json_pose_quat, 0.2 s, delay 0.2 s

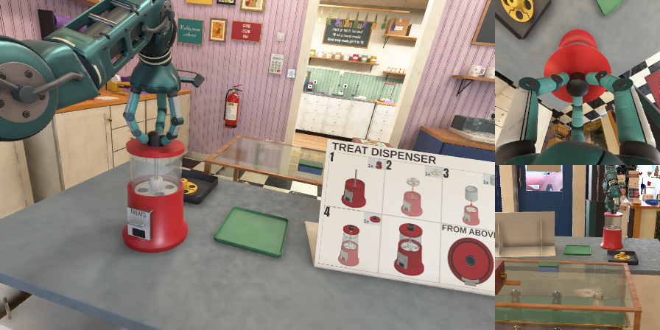R 613 -170 246, 1 0 -100, -100 -3 -1, 32, tips 0 -24 152, 21 12 152, -21 12 152. Base. Camera 49 -312 410, 93 -10 -35, -6 -99 12
{"arm": {"position": [0.613, -0.170, 0.246], "rotation": [0.003, -0.716, 0.698, -0.001], "gripper": 0.032, "thumb": [0.000, -0.024, 0.152], "index": [0.021, 0.012, 0.152], "middle": [-0.021, 0.012, 0.152]}, "base": [0.000, 0.000, 0.000]}

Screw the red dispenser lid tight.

{"arm": {"position": [0.614, -0.170, 0.247], "rotation": [0.000, -0.826, 0.564, 0.001], "gripper": 0.040, "thumb": [0.000, -0.030, 0.152], "index": [0.025, 0.015, 0.152], "middle": [-0.026, 0.015, 0.153]}}
